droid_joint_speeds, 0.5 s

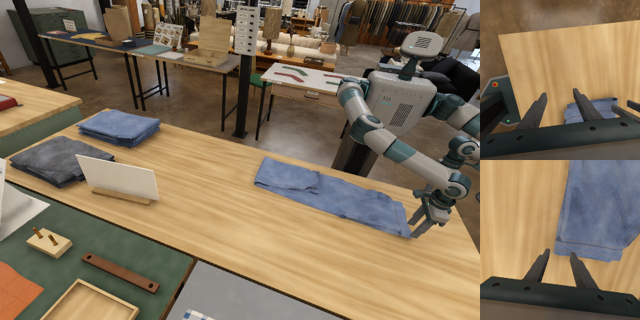R joints 89 -3 -99 61 -82 83 -26, 663 99 877, -7 1 -100, -100 3 7, 52. L joints 75 47 -78 137 -105 98 -5, 461 199 907, 14 0 -99, 99 -4 14, 66. Torso joints 682. Base. Camera 1450 -450 1617, -77 -20 -61, -31 95 8

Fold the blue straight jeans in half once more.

[-0.08, -0.02, -0.04, -0.05, -0.05, -0.06, -0.02, 0.60, -0.02, -0.31, -0.07, -0.15, -0.08, 0.03, 0.14, 0.48, 0.003, 0.000, 0.000, 0.000]
